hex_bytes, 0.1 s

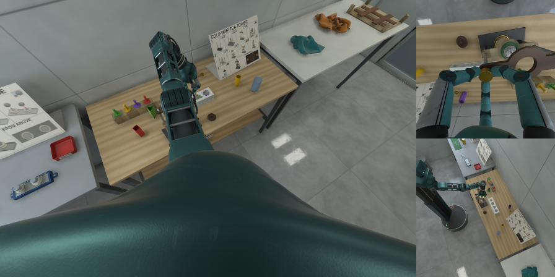R -98 590 537, 0 100 0, -100 0 7, 23, tips 0 -20 152, 17 10 152, -17 10 152. Base. Camera 883, 0 90 43, 100 0 0

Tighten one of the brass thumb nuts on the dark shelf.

8008008008007F87E5D418008008008068108037FC80F803800800800
